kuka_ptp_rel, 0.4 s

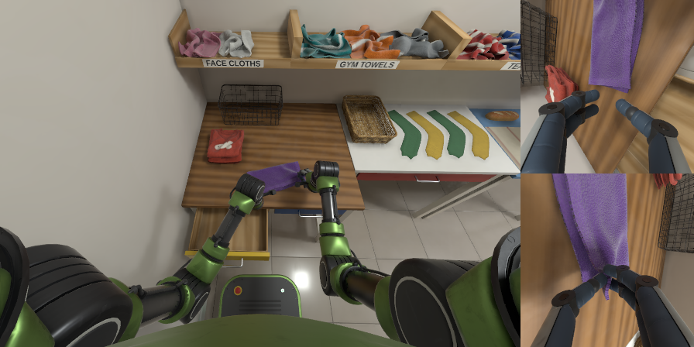R joints 3 6 92 4 -93 -20, 608 -201 825, 68 24 -70, 67 18 72, 0, tips 0 -6 146, 12 3 146, -12 5 147. L joints -30 0 107 2 -101 41, 512 27 868, 68 5 -73, -71 -19 -68, 23, tips 0 21 145, 12 -19 146, -12 -19 146. Torso joints 647. Base. Head 0 57. Camera 103 -1 1639, 54 0 -84, 0 -100 0

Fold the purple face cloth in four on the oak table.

R: PTP_REL {A1 0.63, A2 -0.70, A3 -2.37, A4 0.04, A5 3.01, A6 -0.86}
L: GRIP(22.5)
